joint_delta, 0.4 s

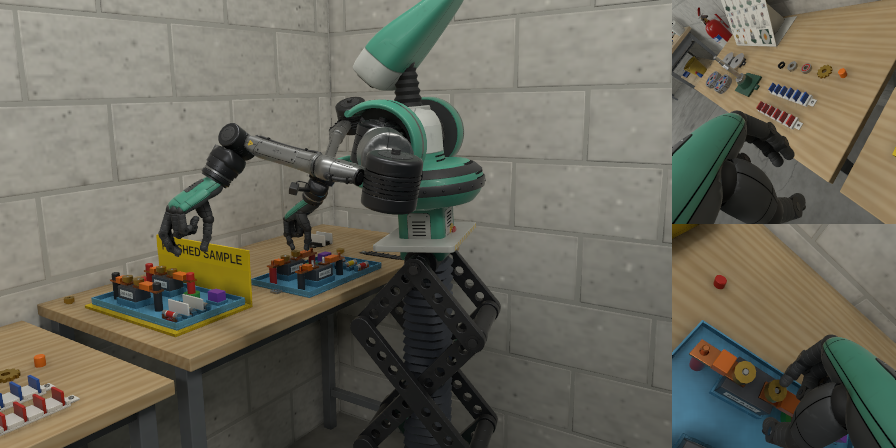R joints 106 29 -119 131 -125 82 -55, 349 -51 93, -9 3 -100, 95 -28 -10, 22, tips 15 21 124, 15 73 126, 6 44 74, -10 40 66, -21 39 60. L joints 108 120 -96 134 58 -81 59, 312 499 223, 0 0 -100, -71 -71 0, 36, tips 15 -21 125, 23 -72 126, 7 -72 126, -10 -40 66, -22 -39 59. Torso joints 320. Base. Camera -405 1478 502, 38 -90 -20, -92 -38 -3

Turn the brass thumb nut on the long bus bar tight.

R547627415540397216075499t500500500i500499499m500500500r500500499l500500500 L494499497499496506503499t500500500i500500500m500500500r500500499l500500500 T503 B500500500
